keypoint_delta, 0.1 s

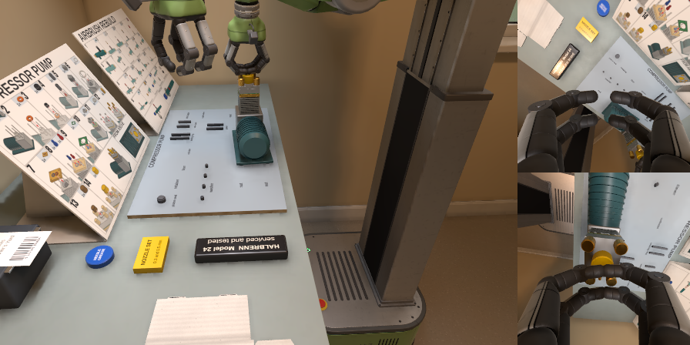R -36 281 912, -4 99 13, -97 -1 -25, 0, tips 18 -5 127, 18 6 127, -18 5 130, -18 -5 130. L -130 183 602, 0 100 0, -69 0 73, 15, tips 19 15 131, 18 -16 131, -18 -15 130, -18 15 130. Base. Camera 1278, 0 55 84, 100 0 0

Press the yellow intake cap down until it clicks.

R500495498532499511471500495t500476504i500523504m500524500r500476501 L498501500501499500501499500t500500500i500500500m500501500r500500500 B500500500
